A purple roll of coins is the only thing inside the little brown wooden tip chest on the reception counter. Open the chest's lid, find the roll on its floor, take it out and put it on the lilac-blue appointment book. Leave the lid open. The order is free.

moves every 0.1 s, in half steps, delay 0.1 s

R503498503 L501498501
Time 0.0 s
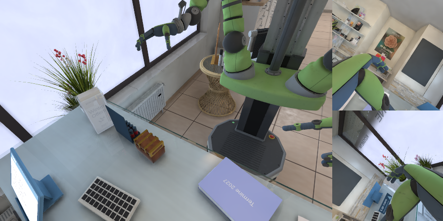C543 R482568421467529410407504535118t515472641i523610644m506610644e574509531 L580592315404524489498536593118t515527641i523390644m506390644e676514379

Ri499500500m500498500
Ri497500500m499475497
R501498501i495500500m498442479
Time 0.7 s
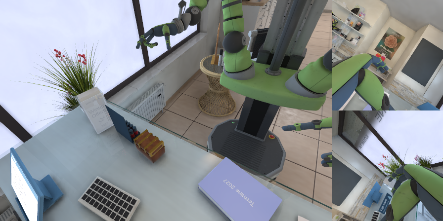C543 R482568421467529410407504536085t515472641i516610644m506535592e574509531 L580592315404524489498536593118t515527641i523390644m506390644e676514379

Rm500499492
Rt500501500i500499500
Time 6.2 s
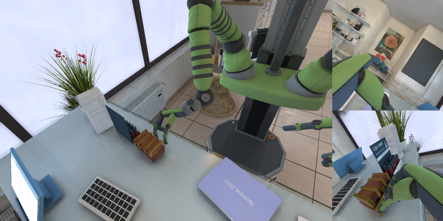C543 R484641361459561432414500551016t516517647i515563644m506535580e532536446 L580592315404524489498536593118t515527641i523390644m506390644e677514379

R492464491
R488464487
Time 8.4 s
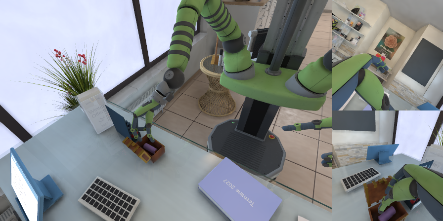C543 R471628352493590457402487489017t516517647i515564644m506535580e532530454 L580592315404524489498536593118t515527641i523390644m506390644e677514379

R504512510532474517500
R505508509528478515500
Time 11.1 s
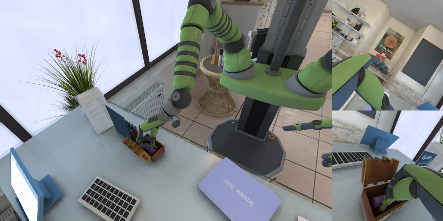C543 R472646355484597483401484502014t515520647i515564644m506534581e533541439 L580592315404524489498536593118t515527641i523390644m506390644e676514379

R504504502500552494500t500502499
R504504502500550494500t501507500i501492498m501499499
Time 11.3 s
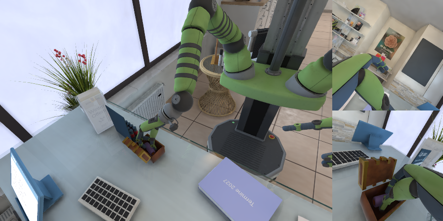C543 R472646355483597485402486514013t515521647i515565643m506534581e533543436 L580592315404524489498536593118t515527641i523390644m506390644e677514379

R503504500500546494500t500512500i501487496m501500496
R504504502499538493500t500514500i501484495
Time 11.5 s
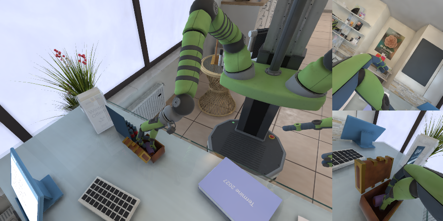C543 R472646355483598487405487527012t515522647i515564643m506534580e534546433 L580592315404524489498536593118t515527641i523390644m506390644e677514379

R504504502497528494500t500513500i501487496m500500496
R504506502496514496500t500511501i501490498m500500496
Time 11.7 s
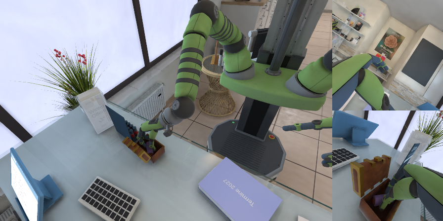C543 R472646355483598488407488535010t516523647i515562643m506535579e534547432 L580592315404524489498536593118t515527641i523390644m506390644e677514379

R503506503494500497500t499507500i500494499
R501508504492486497500t499504500i500496499m501500496
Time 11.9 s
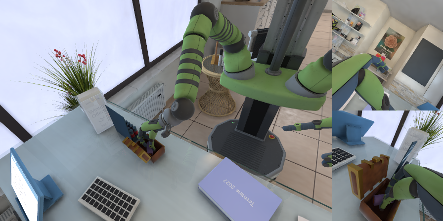C543 R472646355483598488409490540010t515524647i516562643m506535578e534547432 L580592315404524489498536593118t515527641i523390644m506390644e677514379

R500508506492476497500t500502500i500497500m501500496
R500510506489466497500i500498500
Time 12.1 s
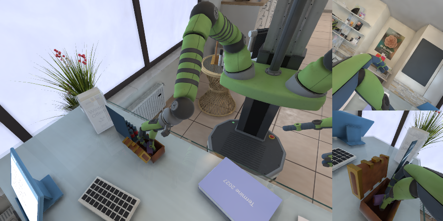C543 R472647355484598485408491537010t515523647i515562643m506535577e533546434 L580592315404524489498536593118t515527641i523390644m506390644e677514379

R501510507489460497500t499501500i500499500m501500496
R501510507487456498500t498500500
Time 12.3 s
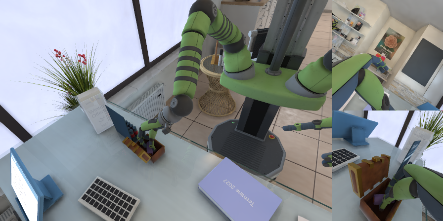C543 R472647355486597482405492531011t516523647i515563643m506535577e532545435 L580592315404524489498536593118t515527641i523390644m506390644e677514379

R501508507487456498500i500499500m500499498
R501504507487458498500m500499499
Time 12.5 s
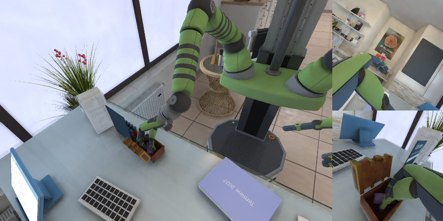C543 R472648355489597476402493517012t516522647i515563644m506535576e531542440 L580592315404524489498536593118t515527641i523390644m506390644e677514379

R501502504489464500500i500498500m500499500
R501502504492474500500t498502500i500497499
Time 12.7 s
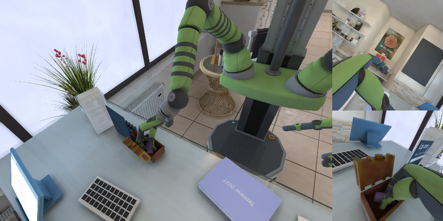C543 R472648355492596472400494506012t516522647i515564644m506534576e529540444 L580592315404524489498536593118t515527641i523390644m506390644e677514379

hold
Ri500498500
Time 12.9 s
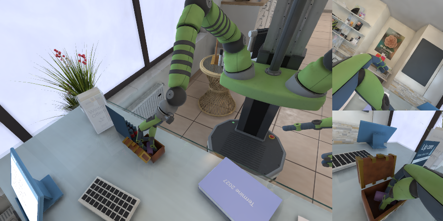C543 R472648355494595470400494500011t516522647i515563644m506534577e529540444 L580592315404524489498536593118t515527641i523390644m506390644e677514379

Rt498504500i501496499
Rt498514500i501486496m501500499
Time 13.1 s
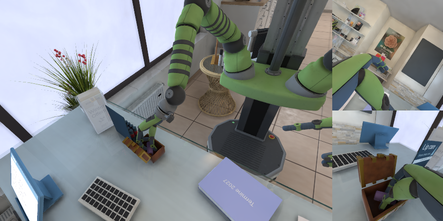C543 R472648355495595469400494498011t516522647i515563644m506534577e529539445 L580592315404524489498536593118t515527641i523390644m506390644e677514379

Rt499527498i503475490m501500496
Rt499536496i503469486
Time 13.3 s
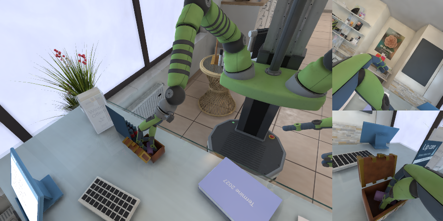C543 R472648355495595469400494498009t516524647i515562643m506534577e529539445 L580592315404524489498536593118t515527641i523390644m506390644e677514379

R501500501
Rt500535495i505468485m500500496
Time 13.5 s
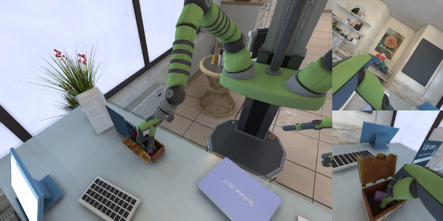C543 R472648355495595469400494497007t516525647i514561643m506535576e529539445 L580592315404524489498536593118t515527641i523390644m506390644e677514379

hold
Rt499534496
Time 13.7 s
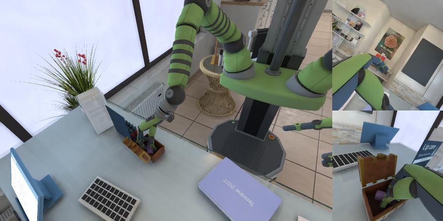C543 R472648355495595469400494497007t516526647i517562644m506535575e529539445 L580592315404524489498536593118t515527641i523390644m506390644e677514379

Ri500468485m501500496
hold
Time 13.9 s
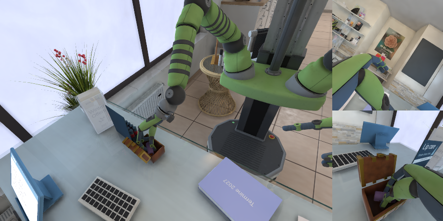C543 R472648355495595469400494498007t515527647i520562644m506535574e529539445 L580592315404524489498536593118t515527641i523390644m506390644e677514379

Rt501533496
R499498501
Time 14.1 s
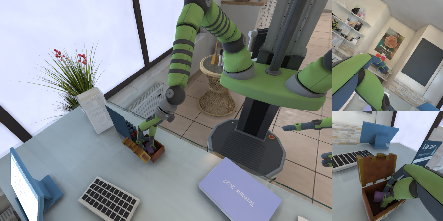C543 R472648355495595469400494498006t515527647i521562644m506535574e529539445 L580592315404524489498536593118t515527641i523390644m506390644e677514379

R499486501500498500500t502533496
R499472501500496500500
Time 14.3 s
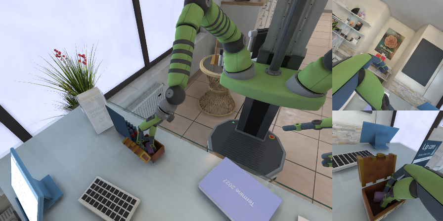C543 R472648355496595469400495498006t515527647i521562644m506535574e529539446 L580592315404524489498536593118t515527641i523390644m506390644e677514379

R499456501500494500500
R501446501500492500500t504532496i498467484
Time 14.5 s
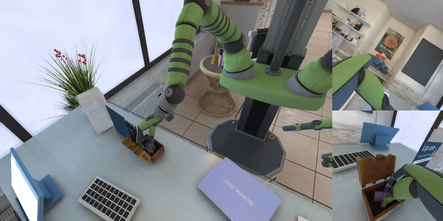C543 R472647355496595469400495497005t515528647i521562644m506535574e529539446 L580592315404524489498536593118t515527641i523390644m506390644e677514379

R501442501500492500500
R503438500500490500500
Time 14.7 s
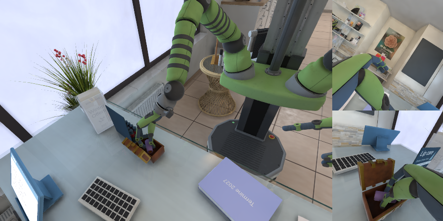C543 R472641355497595469400495494005t517528648i513563644m507535573e529536449 L580592315404524489498536593118t515527641i523390644m506390644e677514379

R514436492500486500500
R530432483499480501500t499531495i506467485m500500496
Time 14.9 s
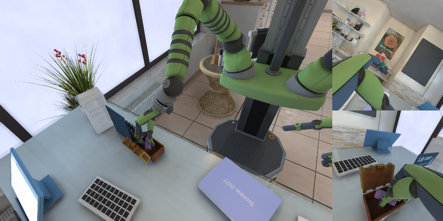C543 R472638355498595469400495492005t518528648i513563644m507535573e529535450 L580592315404524489498536593118t515527641i523390644m506390644e677514379

R551436469499472501500
R568446459500468500500
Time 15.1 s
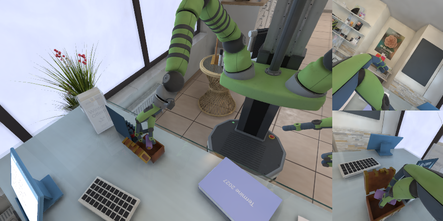C543 R476632353500595469401495485006t516528647i521563645m506535571e531532453 L580592315404524489498536593118t515527641i523390644m506390644e677514379

R584462449500466500500i498465483m500501496
R593480444500468500500t504532496
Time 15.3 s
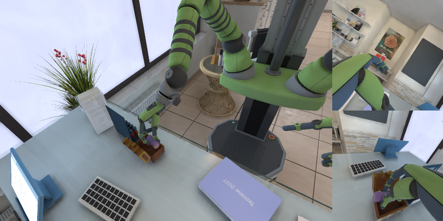C543 R482628349503595469403495476006t514528647i520562645m506536570e532531454 L580592315404524489498536593118t515527641i523390644m506390644e677514379

R601490438500468500500
R609496432500468500500t504533496i504467484m501500496
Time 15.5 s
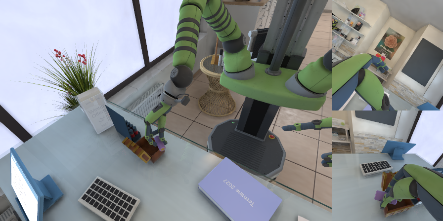C543 R489628344505595469406495467006t517528647i513562644m506536569e533531453 L580592315404524489498536593118t515527641i523390644m506390644e677514379

R617500426500466500500
R621502425500466500500
